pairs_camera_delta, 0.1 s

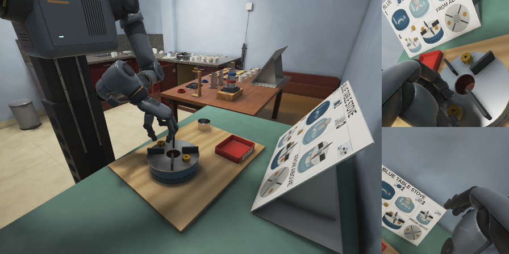R 68 -356 378, 1 88 48, 83 26 -50, 96, tips 17 -13 122, 29 106 123, 6 107 125, -18 107 121. L -96 33 619, 1 87 48, -100 -1 4, 28, tips 17 -24 123, 26 -70 124, 6 -69 124, -13 -40 66. Camera 424, -1 -88 -47

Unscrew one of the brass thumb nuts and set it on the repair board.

R: position x=+0 y=-1 z=+1 rotation rx=-0.1 ry=+0.0 rz=+0.0 | L: position x=+0 y=-3 z=+0 rotation rx=+0.3 ry=+26.1 rz=+14.8 grip=+1 thumb thumb_x=+0 thumb_y=+0 thumb_z=+0 index index_x=+0 index_y=+0 index_z=+0 middle middle_x=+0 middle_y=+1 middle_z=+0 ring ring_x=+0 ring_y=+0 ring_z=+1
